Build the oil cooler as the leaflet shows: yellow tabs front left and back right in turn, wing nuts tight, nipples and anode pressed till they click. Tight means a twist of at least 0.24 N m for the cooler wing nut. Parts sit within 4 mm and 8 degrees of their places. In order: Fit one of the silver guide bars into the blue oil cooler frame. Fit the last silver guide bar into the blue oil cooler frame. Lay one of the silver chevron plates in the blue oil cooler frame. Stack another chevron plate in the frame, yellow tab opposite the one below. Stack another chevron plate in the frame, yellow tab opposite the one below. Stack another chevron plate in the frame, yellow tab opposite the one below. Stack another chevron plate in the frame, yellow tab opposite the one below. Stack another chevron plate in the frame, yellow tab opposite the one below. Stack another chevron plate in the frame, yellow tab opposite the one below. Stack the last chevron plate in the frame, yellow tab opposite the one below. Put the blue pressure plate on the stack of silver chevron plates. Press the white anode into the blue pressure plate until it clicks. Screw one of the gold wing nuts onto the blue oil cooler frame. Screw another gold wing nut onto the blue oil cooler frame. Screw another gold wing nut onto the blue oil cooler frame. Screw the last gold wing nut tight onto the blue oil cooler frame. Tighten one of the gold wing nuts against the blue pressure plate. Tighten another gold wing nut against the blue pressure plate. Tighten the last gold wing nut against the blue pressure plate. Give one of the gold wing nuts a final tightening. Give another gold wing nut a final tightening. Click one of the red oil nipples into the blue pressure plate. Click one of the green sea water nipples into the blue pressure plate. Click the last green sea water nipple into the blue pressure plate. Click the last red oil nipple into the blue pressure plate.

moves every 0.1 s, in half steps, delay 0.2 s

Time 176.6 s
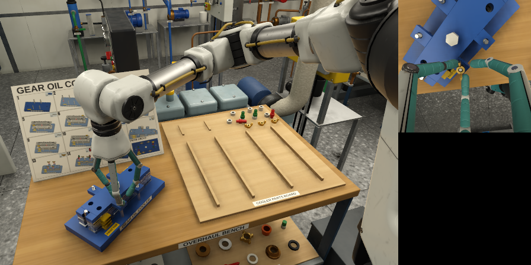C534 R452633377500600500590500456024t500481700i515509699m485510699e527554430

R501500489500636500500t500502499m499498500
R499498487500634500500e498512494
R498498489500634500500m498497500e496504495
R496498490500634500500e495506494
R495498491500636500500t500502500
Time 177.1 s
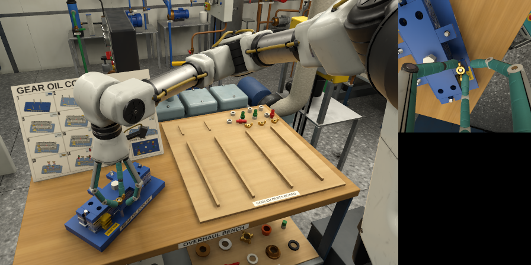C534 R452633375499600500518500402024t500481699i515509699m485510699e527558429

R493498492500636500500
R493498495500636500500
R492498497500634500500
R492498499500634500500
R493498501500634500500m499497500
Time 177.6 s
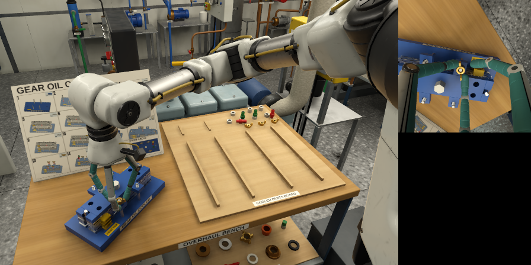C534 R450633374500600500418500443023t500482700i515509699m485510699e526562426

R494498502500636500500e502520490
R494498505500636500500
R497498505500636500500
R498498507500634500500
R501498507502634499500m498497500
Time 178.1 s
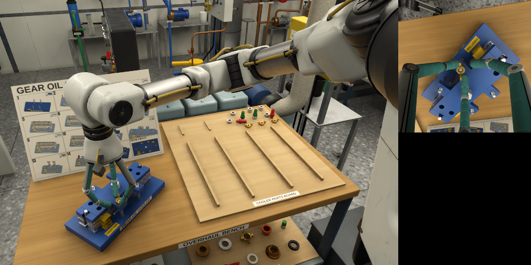C534 R448633375500600500406500533023t500482700i515509699m485509699e526567423

R502498509502634499500
R505498506500636500500m498497501e512526489
R507498508501636502500e515526490
R510498505501634502500m498497501e515528487
R510498502502626499500t500501499e515532484
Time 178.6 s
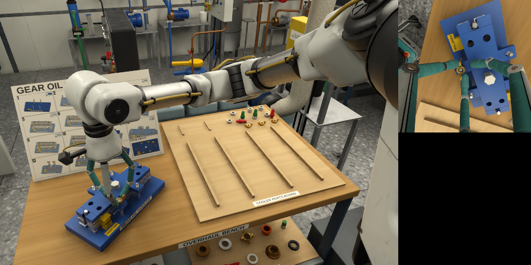C534 R448634377501600499481501598023t500482700i515509699m485509699e528574420

R506498500500588500500
R504498499
R503498497501514502500m497498500
Rt500501500
Rm497498499
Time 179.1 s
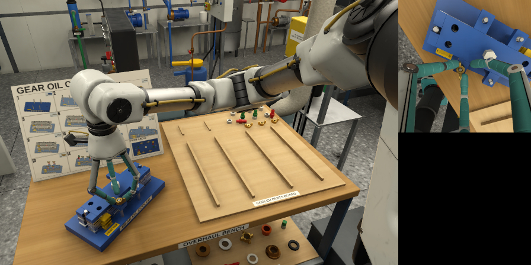C534 R449634378500600499558501582023t500482699i515509699m485508700e530579417

Rm498499499
R500496497500498500500t500498500i503501500m495500500
R500494497500488500500t500494500i505502500m492502500
R500488497500478500500t500494500i504502500m491503500
R504474499500480500500t500497500
R512464508500488500500m496502500
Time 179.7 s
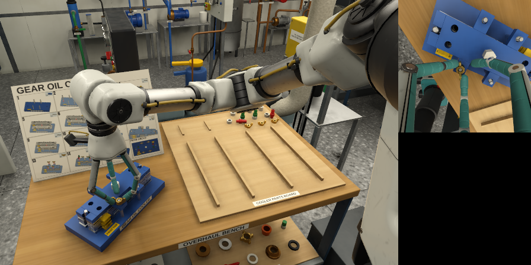C534 R449633378500600499557500582028t500480699i518510699m482509699e530579417

R533466532500492500500m502501500
R556478560502490499500m504500500
R580488584500486500500
R594494601500482500500
R602496607500480500500e628404582
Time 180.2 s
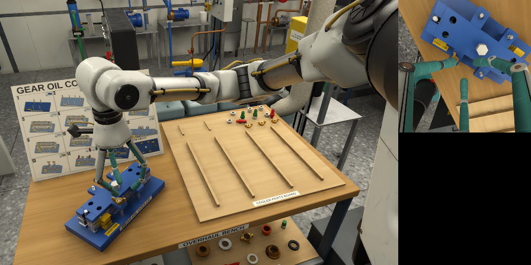C534 R454628383500600500547500588035t500476699i520511699m478512699e534575423

R605496610500478500500e627376577
R605496610502478499500e620346570
R604496609502476499500
R600496604500476500500
R596496602499476498500e551264516
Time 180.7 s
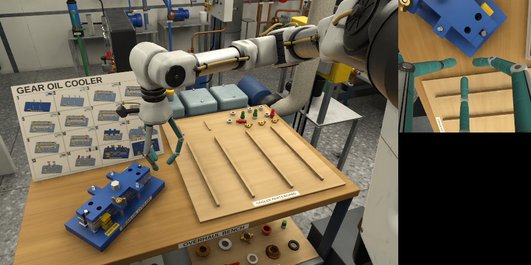C534 R473628405500600500534500594034t500476699i520511699m479512699e562553440

R596494602500476500500e530280492
R600494607500476500500
R604494611500474500500
R605494613500474500500
R605496613500474500500
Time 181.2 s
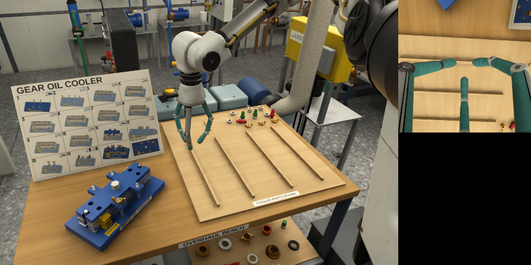C534 R497628432500600500514500599034t500476699i520511699m479511699e574505443

R604496611500474500500
R606498612500474500500
R604498611502476499500
R605498610502476499500
R604498609502476499500
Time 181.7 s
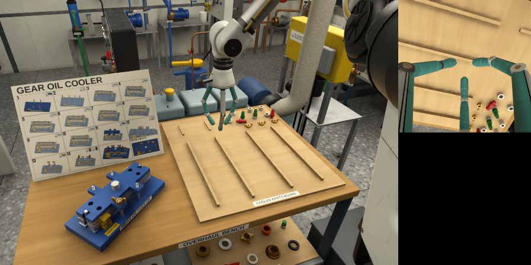C534 R521628457500600500494500600034t500476699i520511699m479512699e579486437

R604508609502478499500
R600522604502480499500
R580544582502482499500
R555564556502484499500
R529568527
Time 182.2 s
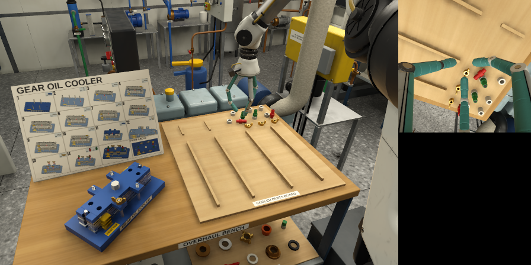C534 R544629483500600500477500597034t500476699i520511699m479512699e586487436

R512560511
R503536500
hold
hold
hold
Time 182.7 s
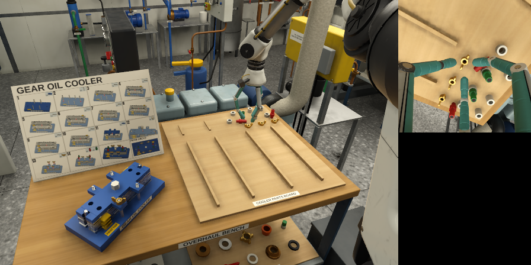C534 R551643491500600500470500596034t500476699i520511699m479512699e585498440

hold
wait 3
R499498496
hold
hold
hold
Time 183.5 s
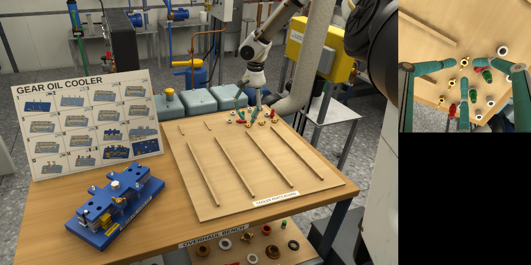C534 R551643491501600500471500596034t500476699i520511699m479512699e584499440

R502514496498502501500
R503530497500504503500
R503542497
R502540499
R502526496500502500500
hold
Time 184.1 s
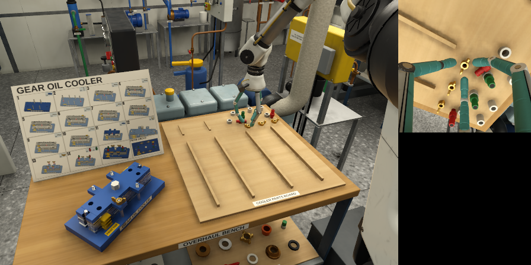C534 R551648491499600500472500596034t500476699i520511699m479512699e584502441

R500500497
hold
hold
Rt500504500i496498500m504498500
hold
Rt500504500i496498500
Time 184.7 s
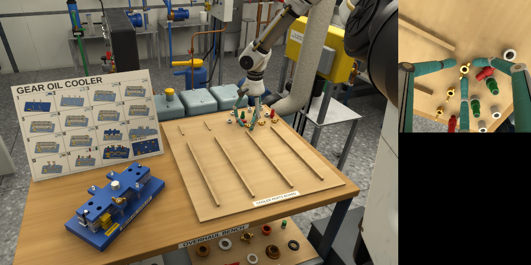C534 R551652491499600500473500596034t500476699i520511699m479512699e583505442

Rt500504500i496498500m503498500
Rt500504500i496498500m503498500
Rt500504500i496498500m503498500
Rt500504500i496497500m503498500
Rt500504500i496497500m503498500
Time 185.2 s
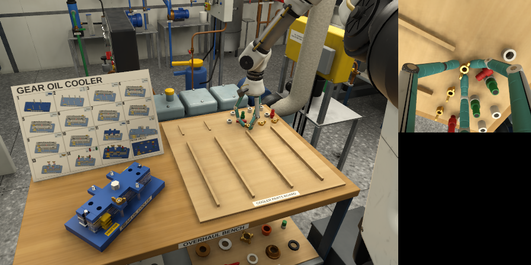C534 R551652491499600500473500596021t500483699i514508699m485509699e583505442

Rt500499500i496497500m504498500
Rt500499500i500500499
Rm504498500
R502498496t500505499i495497498m503498499
Rt500509497i489494497m507496497
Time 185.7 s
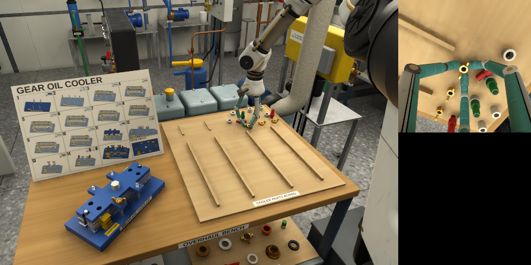C534 R551652491499600500473500596015t500484700i511506700m488507700e583505442

Rt500509497i489493496m508495496
R500486497m509494496
R500468497i491494497
R500438497500490500500
R498410494500474500500
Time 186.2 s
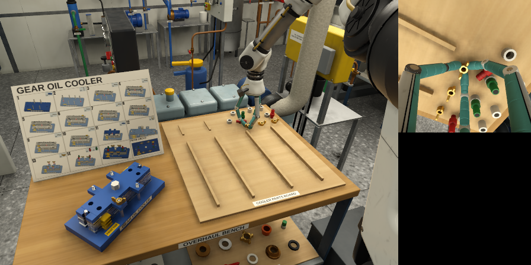C534 R551651491499600500473500596012t500487699i509505699m489506699e583505442

R483390483500448500500
R457382463500422500500
R429402440500398500500
R404438422500386500500i490494496
R391474412500380500500t500509497i489493495m511493495
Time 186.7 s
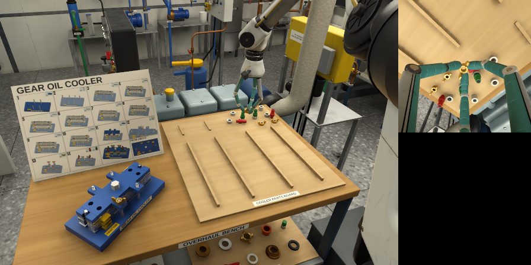C534 R546630487499600500441500581012t500487699i509505699m489506699e588492437

R387492411500380500500t500510497i487492495m512492495
R391498412500378500500i487492494m513491495
R395498414500380500500
R398498417500380500500
R399498419498380501500
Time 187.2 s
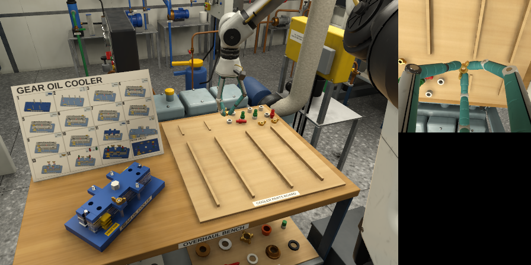C534 R522625468500600500400500500011t500487699i509505699m489506699e588492437

R400498420498378501500
R403498420498378501500
R403498420501378502500
R403498420501378502500
R402498419501378502500
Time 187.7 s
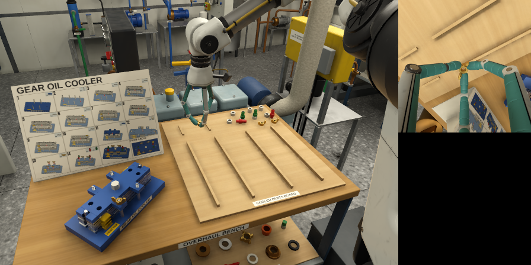C534 R500625451500600499441499419011t500487699i508505699m488506699e581505442

R400498420500380503500
R399498419498380501500
R398496417501378502500
R395496414501378502500e402616477
R392496411501378502500
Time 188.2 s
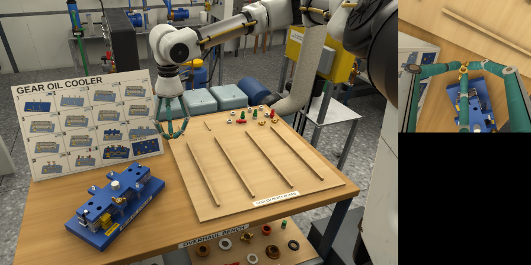C534 R477625433500600499531499405011t500487699i508505699m488506699e568530445

R387496408501380502500
R384498405501380502500
R387502408501390502500
R399506416501406502500
R425516436501430502500
